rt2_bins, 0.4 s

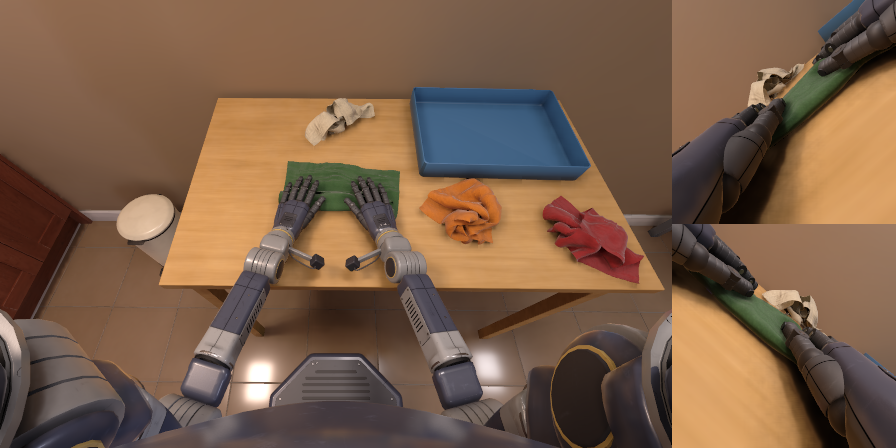R 523 -76 819, 49 13 -86, 83 23 50, 30, tips 57 103 75, 27 144 97, 4 153 102, -18 145 97, -40 123 85. L 525 82 821, 48 -13 -87, -84 22 -50, 30, tips 56 -104 75, 27 -143 97, 4 -153 102, -18 -145 97, -40 -123 85. Base. Head 0 60. Camera 98 0 1522, 50 0 -87, 0 -100 0

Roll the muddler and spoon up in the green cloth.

0 144 128 128 128 128 128 173 128 128 128 128 128 128 128 128 128 128 128 128 128 128 128 144 128 127 128 128 128 176 127 128 128 128 128 128 128 128 128 128 128 128 128 128 128 128 128 128 128 128
